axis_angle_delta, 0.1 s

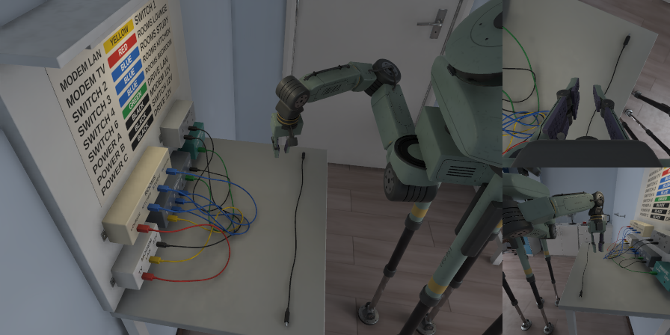R 582 -151 166, 9 -24 -97, -94 -34 0, 24. Base. Camera 530 758 894, 12 -74 -67, -99 -16 0

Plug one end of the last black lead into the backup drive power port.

position: -2.3 -4.5 -1.3; rotation: 0.00 0.00 -1.00 7.5
